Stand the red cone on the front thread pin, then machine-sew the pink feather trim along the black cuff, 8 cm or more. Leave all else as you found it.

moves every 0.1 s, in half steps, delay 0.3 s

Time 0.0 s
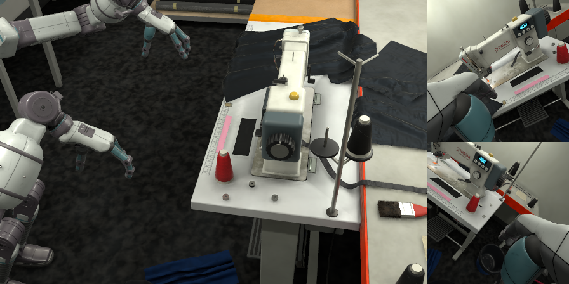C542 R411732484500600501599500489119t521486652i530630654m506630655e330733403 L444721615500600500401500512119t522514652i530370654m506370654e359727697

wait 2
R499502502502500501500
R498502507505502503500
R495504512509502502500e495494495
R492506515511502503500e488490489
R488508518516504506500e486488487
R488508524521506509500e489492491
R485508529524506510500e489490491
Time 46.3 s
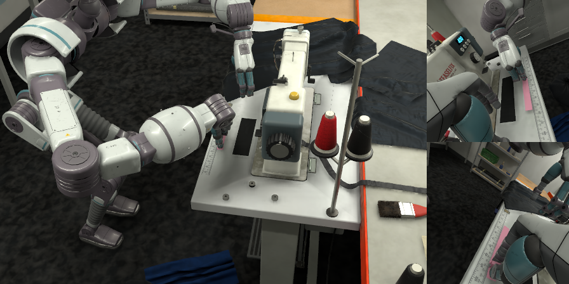C542 R491777560500600501520499598000t521543654i525563655m508554589e401713466 L511753606500600500482500598060t522483653i530402655m506402654e482719740

R500500500m501500496 Lt500497500i500504500m500503500
R500494500m501500496 Lt500493500i500507500m500507500
R500480500 Lt500490500i500510500m500510500
R499460498500502500500m500501498 Lt500491500i500505500m500505500
R497442490500506500500m500502498 Lt500497500i500505500m500505500
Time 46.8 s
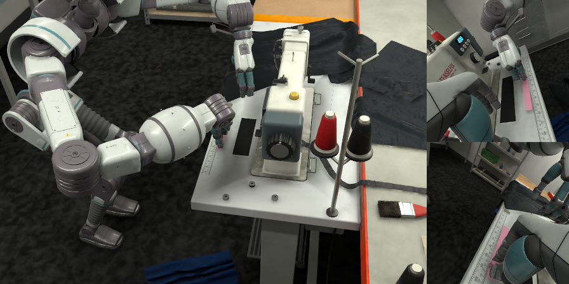C542 R491777560500600501520499598000t521543654i525564655m509554582e401713465 L511753606500600500482500598058t522482653i530404655m506403654e482719740

R494426478502512499500e470464483 Lt500498500i500502500
R493416468504518498500 Li500503500m500501500
R493410463504522498500 Lt500489498i500508498m500503499
R495416462502526499500 L501502497502502499500t500499500i501500500m499500500
R500420467504532498500 L503504492504504498500t500496500i500502500m500502500
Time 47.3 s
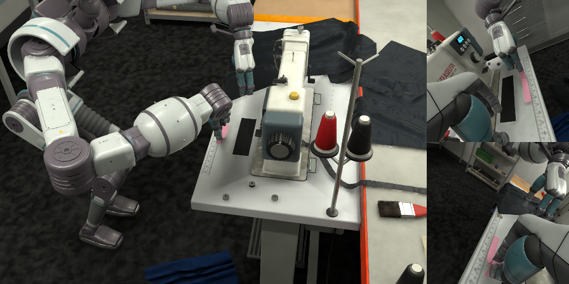C542 R490764557501600502526498597000t521543654i525564655m509556579e398709464 L511753606500600500482500598040t522473653i530413655m506413654e482719740

R503430474504536498500e455468484 L506508480508510498500t500504501i500496501m500499501
R505440478505538497500e462466490 L509512467512518497500
R507450481505538497500e464474490 L512516456514524498500
R507456483505538497500 L512520450516526497500
R507464488504532498500 L512522450518526496500
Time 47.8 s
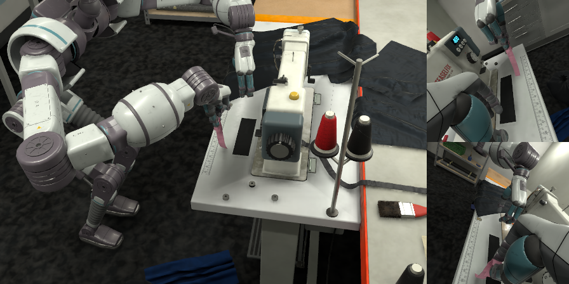C542 R490743549503600504551495586000t521543654i525564655m509556579e387700459 L511754603501600503487497599034t522469653i530415654m506413654e484719737

R507474492501522497500 L512518452518526496500
R503486496501512497500 L510516462513522496500
L508510474510514497500
L503504488505508497500
hold
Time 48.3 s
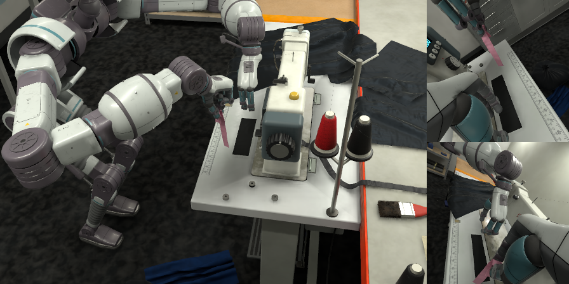C542 R492733546507600506572491569000t521543654i525564655m509556579e380695458 L515759592506598517510482598037t522471653i530413655m506413655e493718718

R500500500 L500502500
hold
hold
hold
hold
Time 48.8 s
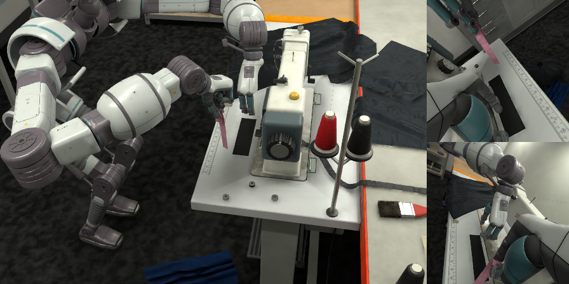C542 R492733546507600506573491568000t521543654i525564655m509556579e379695458 L515760589509598520515479597037t522471653i530413655m506413655e496718712

hold
hold
hold
hold
hold
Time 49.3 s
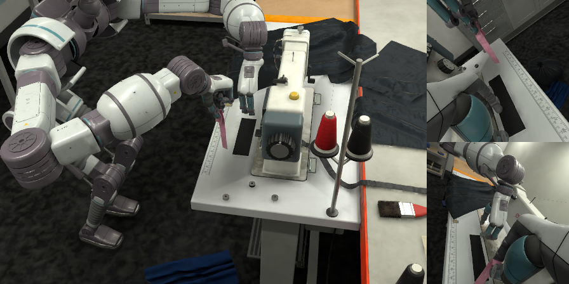C542 R492733545507600506573491568000t521543654i525564655m509556579e379695458 L515760589509598520515479597037t522471653i530413655m506413655e496718712

hold
hold
hold
hold
hold
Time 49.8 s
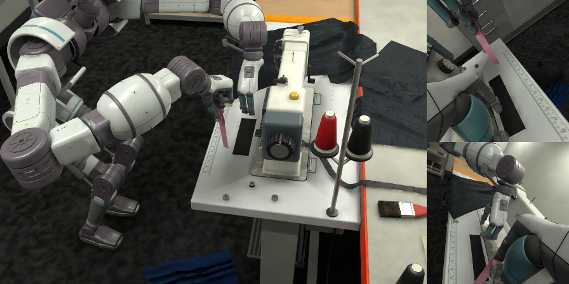C542 R492733545507600506573491568000t521543654i525564655m509556579e379695458 L515760589509598520515479597037t522471653i530413655m506413655e495718712

hold
hold
hold
hold
hold
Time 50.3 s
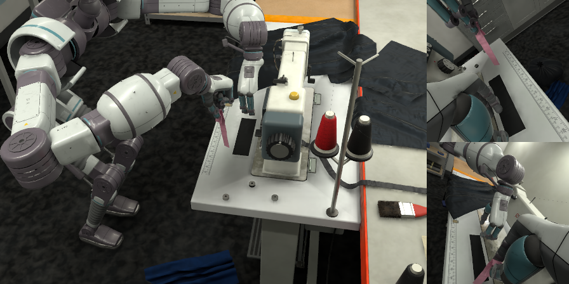C542 R492733545507600506573491568000t521543654i525564655m509556579e379695458 L515760589509598520515479597037t522471653i530413655m506413655e495718712

hold
hold
hold
L500508500
L500518500
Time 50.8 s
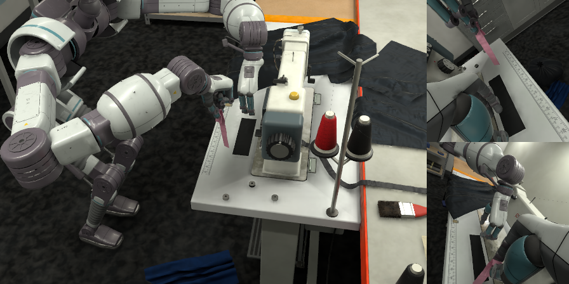C542 R492733545507600506573491568000t521543654i525564655m509556579e379695458 L515760589509598520515479597037t522471653i530413655m506413655e495718712

L500534500
L500546500
L497554499e495520504
L497550499
L500538500
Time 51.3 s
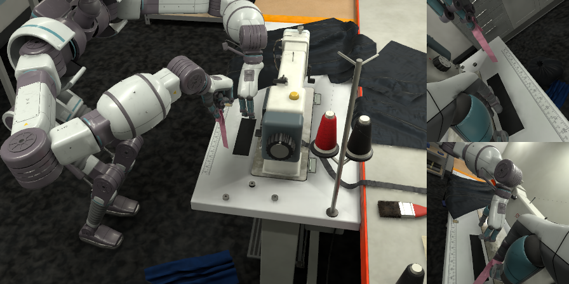C542 R492733545507600506573491568000t521543654i525564655m509556579e379695458 L515764589509598520515479597037t522471653i530413655m506413655e495720712

L500526500
L500512500
hold
hold
hold
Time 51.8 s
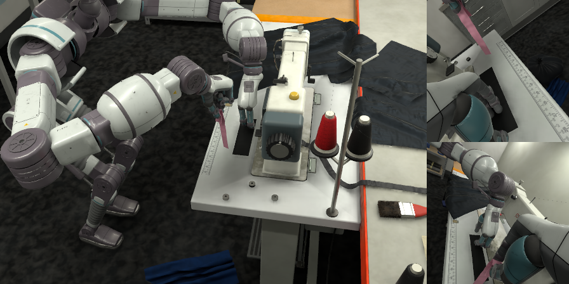C542 R492733545507600506573491568000t521543654i525564655m509556579e379695458 L515775589508598520515479597037t522471653i530413655m506413655e494725713

L500500500
L500504500
L500506500
L500508500
L500508500
Li500499500
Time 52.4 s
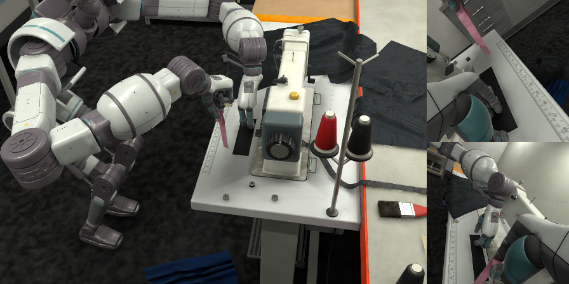C542 R492733545507600506573491568000t521543654i525564655m509556579e379695458 L515776589509598520515479597037t522471653i530413655m506413655e494725713

hold
Li500497501
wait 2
L496508502500496500500i501496501
L490508498500492500500
L480508494498484501500
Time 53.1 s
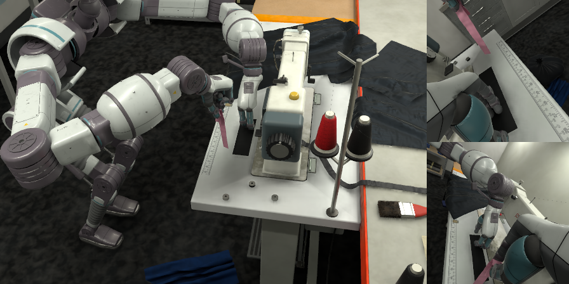C542 R492733545507600506573491568000t521543654i525564655m509556579e379695458 L515776589509598519515480597037t522471653i530415654m506413655e494725713

L466508490496476502500
L454508487496468500500i500495501
L448508485494464501500
L446508484494464501500i500494501
L446508484494464501500
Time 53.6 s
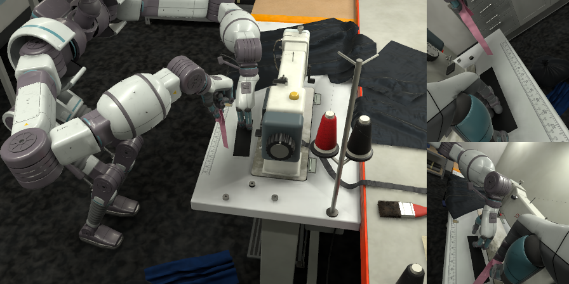C542 R492733546507600506573491568000t521543654i525564655m509556579e380695458 L512776588507598518507481598036t522471653i530415654m506413655e493727714

L446508484494462501500
L447508486494462501500
L446508484494462501500
L446508484494462501500i501497500
L447510486491464500500i501498500
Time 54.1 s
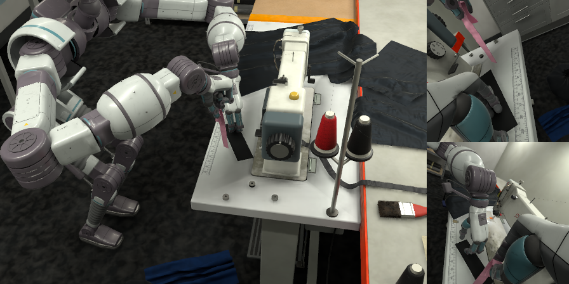C542 R492733546507600506573491568000t521543654i525564655m509556579e379696458 L498776584501599513472488595038t522471653i530412655m506413655e491731716

L451510486488468497500
L458510491482476491500i501500500
L469512495477484484500
L478512500474492477500i500501500
L482512500471496476500
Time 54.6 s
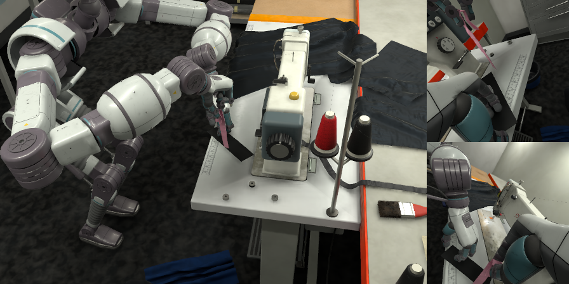C542 R492733545507600506573491568000t521543654i525564655m509556579e380695458 L485777579498600503443496582039t522471653i530410655m506413655e490739713

L485512501471498476500i499502500
L487512502471498476500i499502500
L489516501470498474500
L489520501470498474500i500501500
L487522502470498474500
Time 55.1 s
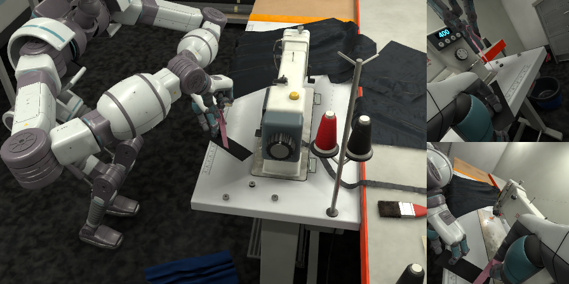C542 R492733546507600506573491568000t521543654i525564655m509556579e379696458 L481779578514598483438522575039t522471653i530411655m506413655e481751720

L487524502470498474500
L487518502470498474500
L489514501470500474500
L488514499471500476500m500502499
L490514498473500475500
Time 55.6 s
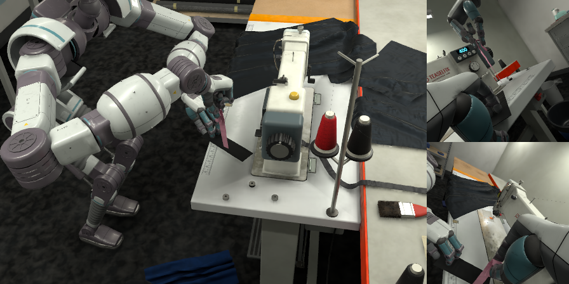C542 R492733546507600506573491568000t521543654i525564655m509556579e379695458 L479782577537583457446556563039t522471653i530413655m506411655e466766731

L491514500477498480500
L493514499482498486500
L495512498489500492500
Lm500501500
L500506500499500498500
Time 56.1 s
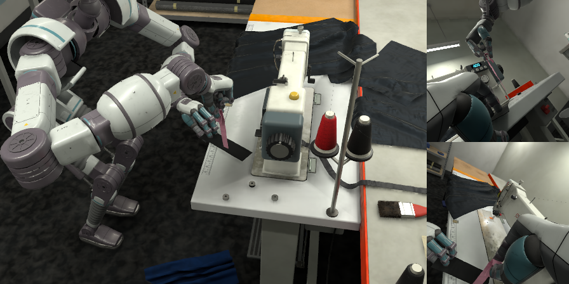C542 R492733546507600506573491568000t521543654i525564655m509556579e379696458 L477784576552561441459579546038t522471653i530412655m506413654e448780736

Li500501500m500503500
hold
Lm500504500
L500500500496500497500t500497500i500504500m500501500
L500496500490500494500t500496500i500506500m500500499
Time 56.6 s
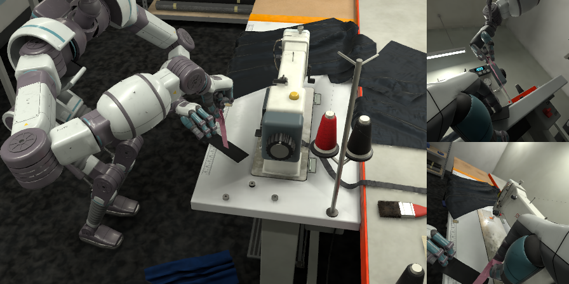C542 R492733546507600506573491568000t521543654i525564655m509556579e379695458 L477785576555556438463583542039t522471653i530412655m506410654e444783737

L500492500484500485500i500506500m500499500
L498486501477500480500t500497500i500506500m500499500
L496486502477500480500t500497500i500506500
L496486500480500481500t499497500i500506500
L500490500487500486500t499497500i500506500
L500496500493500495500t500497500i500506500
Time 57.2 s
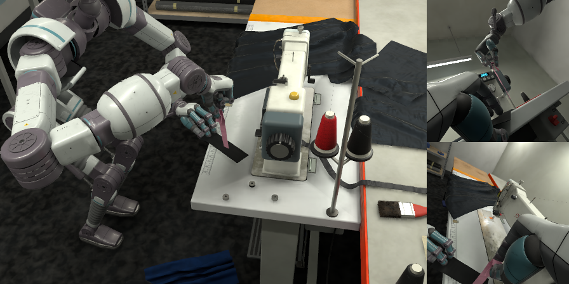C542 R492733545507600506573491568000t521543654i525564655m509556579e379695458 L477782576560544433471590533031t522467653i530419655m506411654e438786737

Lt500497500i500506500
Lt500497500i500506500
Lt500497500i500507499
Lt500497500i500507499
Lt500496500i500506499
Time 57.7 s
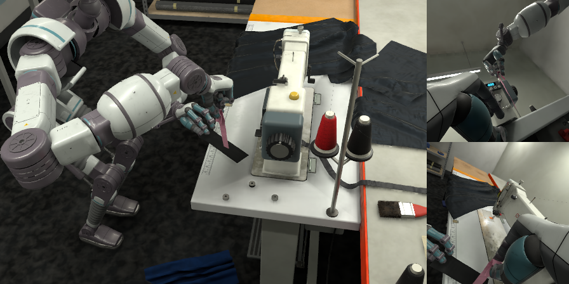C542 R492733545507600506573491568000t521543654i525564655m509556579e379695458 L477779576563531429479595523022t521463653i530429655m506411654e434789737

Li500504500
Lt500496500i500503500
Lt500496500
hold
Lt500495500
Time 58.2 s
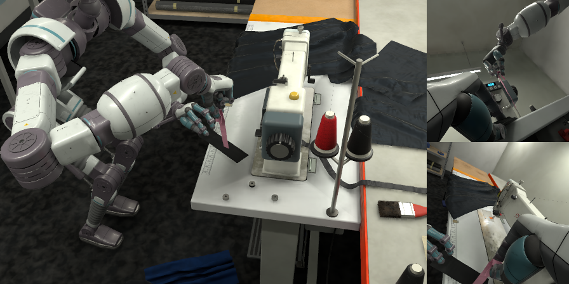C542 R492733545507600506573491568000t521543654i525564655m509556579e379695458 L477779576563531429479595523013t522458653i530437654m506411654e434789737

Lt500495500
Lt500494499
Lt500493499
Lt500495499i500505499m500501500
L500498500t500492497i499507497m500502499
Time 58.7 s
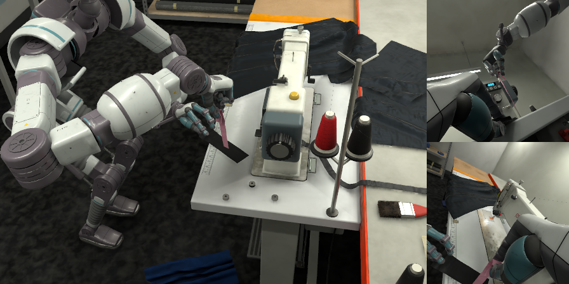C542 R492733545507600506573491568000t521543654i525564655m509556579e379695458 L477779576563531429479595523011t522455654i530437655m506411654e434789737

L500496500t501489496i499510496m500504499
L500494500
hold
hold
hold
hold
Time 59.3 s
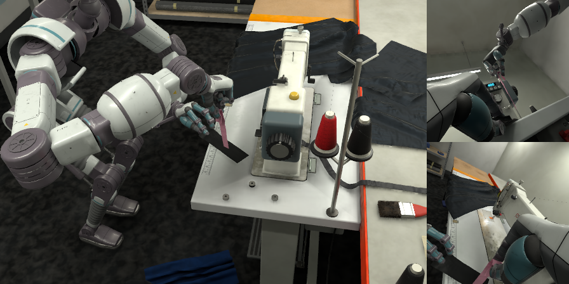C542 R492733545507600506573491568000t521543654i525564655m509556579e379695458 L477779576563531429479595523008t521453653i530436655m506413654e434789737

hold
L500492500e509496500
L500482500e511494499
L501466497e513494498
L504454494504498503500e516494492
L515442484511496510500e537490480
L524438475518494518500e560482464
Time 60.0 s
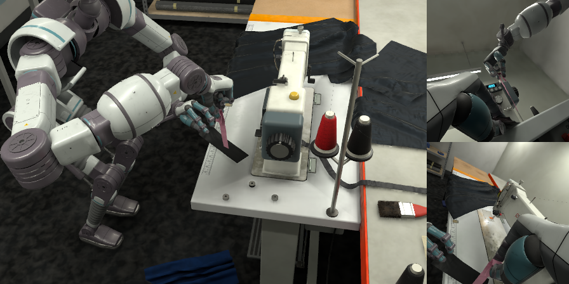C542 R492733545507600506573491568000t521543654i525564655m509556579e379696458 L477776576563531429479595523007t521453653i530436655m506415653e435788737

L528436471523494525500e585472450
L530434466526494527500e602460435
L534432470526492527500e611448427
L540430476527492529500
L548434499526490527500
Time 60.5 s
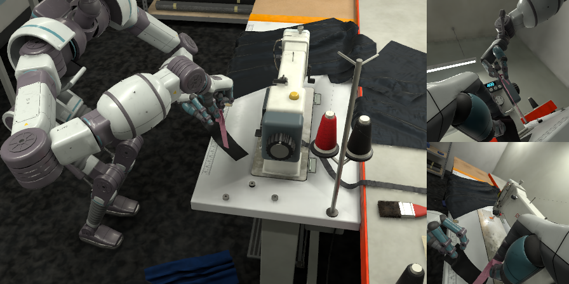C542 R492733545507600506573491568000t521543654i525564655m509556579e380695458 L482762571560549437465587534007t521453653i530436655m506415653e447785730

L558434523522488523500
L565440547516486519500e558422505
L568442558512488516500
L569446565511486514500
L569450565511486513500e524434535
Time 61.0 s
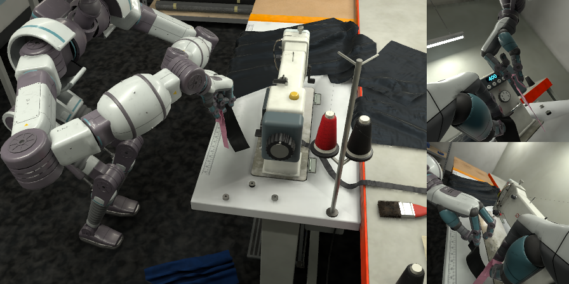C542 R492733545507600506573491568000t521543654i525564655m509556579e380695458 L492748570552571453446570547007t521453653i530436655m506415653e472769715

L564456565510484511500e516442534
L558464570506480508500e507454537
L547476575504474505500e499472534
L539490577502470499500e490486534
L532498576500470496500e484496532
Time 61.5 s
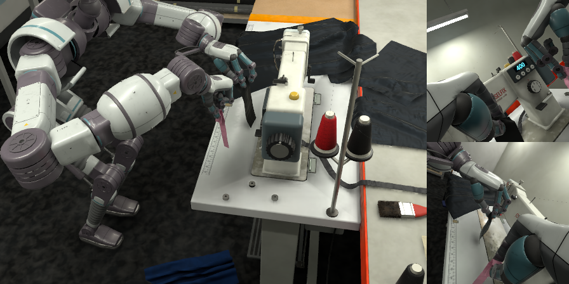C542 R492733545507600506573491568000t521543654i525564655m509556579e379695458 L511734588547582468431557545007t521453653i530436655m506415653e480751723

L530500577499468494500e483500530
L528502577500468496500e483500528
L528502577500466496500e485498525
L530504577499466494500e485498525
L532504576499468494500e485498525
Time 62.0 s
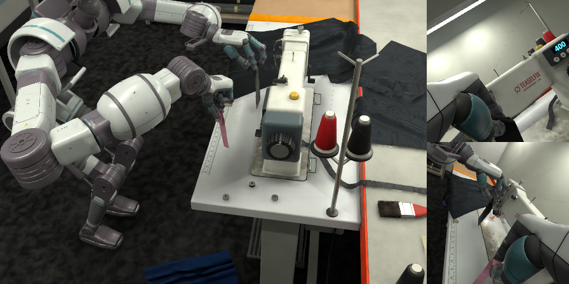C542 R492733545507600506573491568000t521543654i525564655m509556579e379696458 L521732609555582481423558526007t521453653i530436655m506415653e477747733

L533504564500472496500e487498519
L536502547500480496500e491498513
L536502525501488497500e498498505
L535502512e501498502
L533500504500496500500e504496498
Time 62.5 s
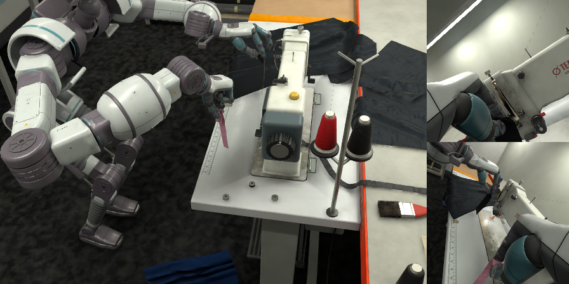C542 R492733546507600506573491568000t521543654i525564655m509556579e379696458 L528732627560580495421560506007t521453653i530436655m506415653e473746740

L532500502
L524500499
L518500500
L509500500
hold
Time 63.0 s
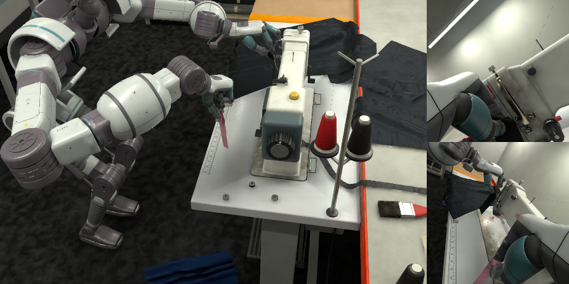C542 R492733545507600506573491568000t521543654i525564655m509556579e379695458 L538732630561579499421561501007t521453653i530436655m506415653e473745740

hold
hold
hold
hold
hold
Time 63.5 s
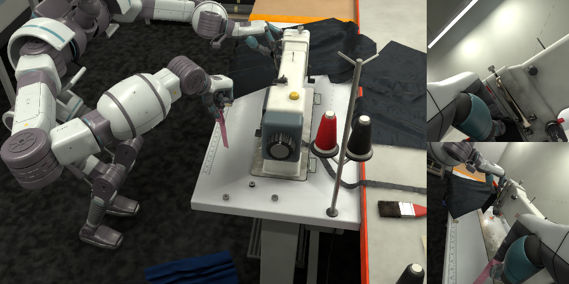C542 R492733545507600506573491568000t521543654i525564655m509556579e379695458 L540732630561579498421561501007t521453653i530436655m506415653e473745740

hold
hold
hold
hold
hold
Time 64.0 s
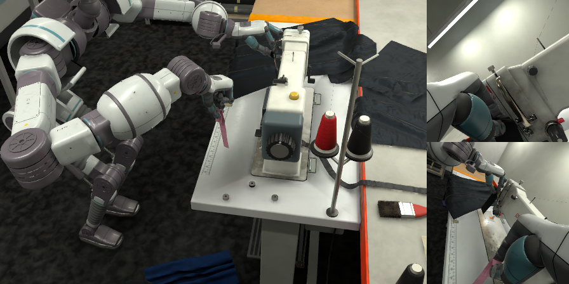C542 R492733545507600506573491568000t521543654i525564655m509556579e379695458 L540732630561579498421561501007t521453653i530436655m506415653e473745740

hold
hold
L500500500498502496500
L500500500495504494500
L499500503488506488500
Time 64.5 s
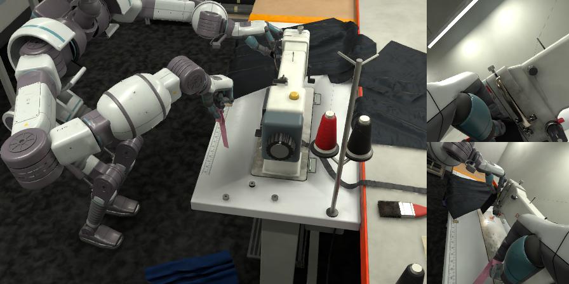C542 R492733545507600506573491568000t521543654i525564655m509556579e379695458 L540732630561579498421561501007t521453653i530436655m506415653e473745740

L500498504481508483500
L500498504480510481500
L500498504480510481500
L499500503484508485500
L500502500489504490500e483502519
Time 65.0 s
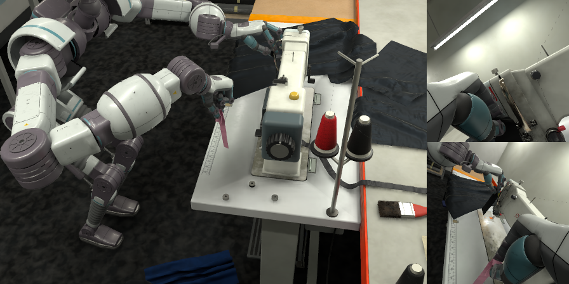C542 R492733545507600506573491568000t521543654i525564655m509556579e379696458 L540732630567574490426567499007t521453653i530436655m506415653e468747745

L500500500
hold
L500500500
hold
hold
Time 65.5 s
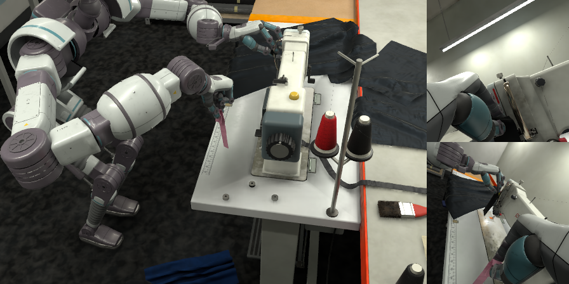C542 R492733545507600506573491568000t521543654i525564655m509556579e379696458 L540731630574564478434575494007t521453653i530436655m506415653e462748751

hold
L492508502502500504500
L479516503502498508500
L460530504501494515500
L444542504501494521500
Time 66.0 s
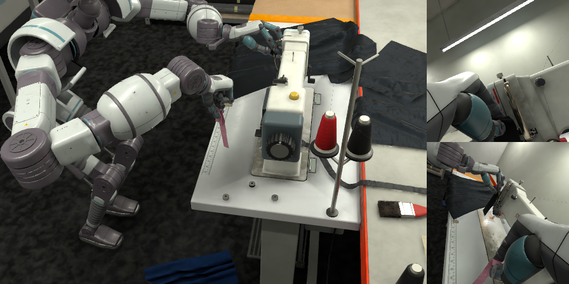C542 R492733545507600506573491568000t521543654i525564655m509556579e380696458 L540731630573564478433574494007t521453653i530436655m506415653e462748751

L442552508505498529500
L447552510507504532500e492490515
L453552509508508534500e493480519
L457550507507510537500e493480519
L459550507507510539500e496484515
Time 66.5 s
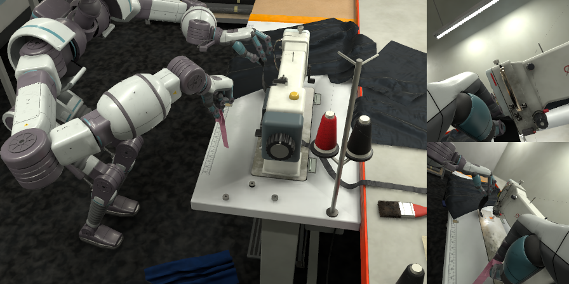C542 R492733545507600506573491568000t521543654i525564655m509556579e380696458 L528742632562577481421562494007t521453653i530436655m506415653e461751751

L461548507508510536500e497484512
L466546508508508536500e499486507
L468546507508508536500
L469546504510510535500
L469548504510510535500
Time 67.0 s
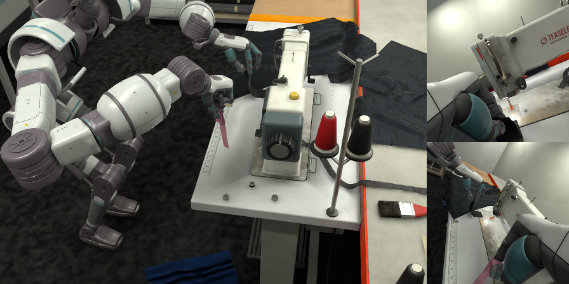C542 R492733545507600506573491568000t521543654i525564655m509556579e379696458 L517754634536591483407538504007t521452653i530436655m506415653e459747756

L470548503510508535500
L471546505511508532500
L475540503509506524500
L479532501508504516500
L483524502505502511500
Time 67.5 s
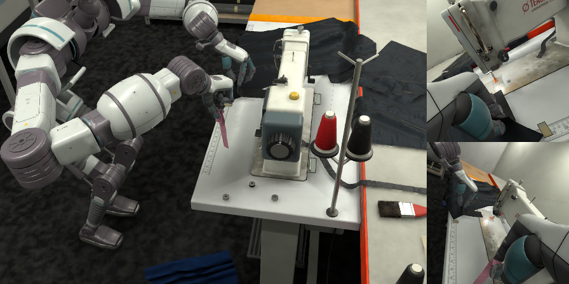C542 R492733545507600506573491568000t521543654i525564655m509556579e379695458 L506768636503599490401504514006t521452653i530436655m506415653e459746756

L489516501503502507500
hold
hold
hold
R504500513501504497500 Lt501492497i500508497
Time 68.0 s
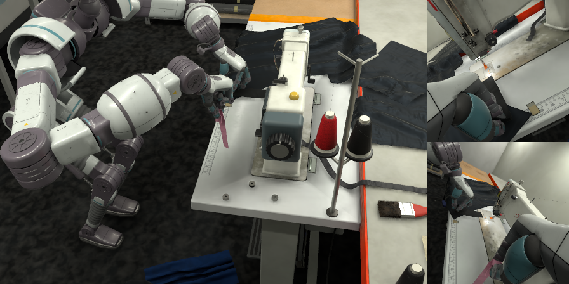C542 R492733545507600506573491568000t521543654i525564655m509556579e379695458 L501775637491599495402492517006t521452653i530436655m506415653e460747754

R512502530502508495500 Lt501500499i500498500m500502501
R523502558505516491500 Lt500509500i500488500m500504501
R532504580506522486500 Lt500512501i499484500m500504501
R537504595507526481500e562500519 L501494502t500512501i500484500
R538506602507528481500e577502525 L501482502t500506500i500492499
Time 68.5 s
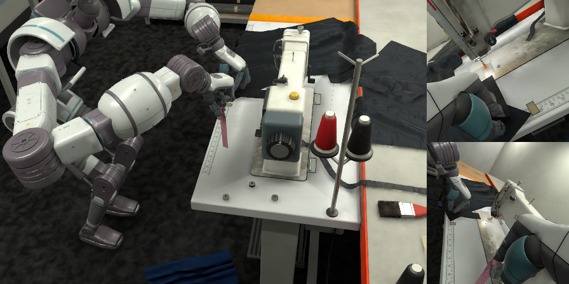C542 R494733549510599507575488565000t521543654i525564655m509556579e381695458 L501775636491599496402491517007t521453653i530435655m506416654e460748754

R538504606507530479500 L501466502e514482498
R539504605509530478500 L503454505500504500500
R541504604509530478500 L509452522499514498500
R542504606507530479500e617542564 L517456541497524495500i500500501
R539504610507530479500e621542577 L522468556497530493500
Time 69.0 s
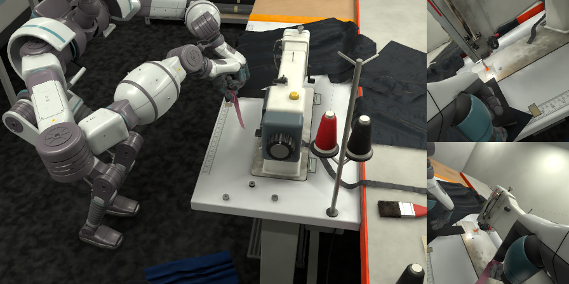C542 R503735571524597508585475546000t521543654i525564655m509556579e398697463 L501771637491599496402491517025t521465653i530419654m506419655e461746754

R539502610507530479500e623544590 L523476562496534491500
R542504606507530477500e621548604 L523482562496536491500
R543506604507530477500e616546613 L525482561496536491500
R542508597507530479500e605540616 L528482562494536492500
R542512588506530480500e592542618 L526484563494536492500
